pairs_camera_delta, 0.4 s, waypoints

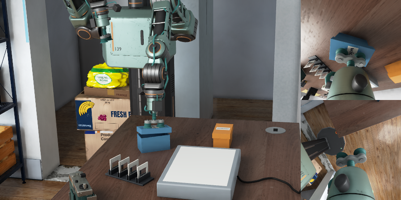R -172 -232 1973, 18 95 24, -33 29 -90, 40. L 14 96 1761, 0 99 12, 96 -3 28, 0. Camera 1386, -3 -96 -28

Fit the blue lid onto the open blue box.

R: position x=+0 y=+0 z=+0 | L: position x=-4 y=+6 z=-6 rotation rx=-0.1 ry=+0.0 rz=+0.0
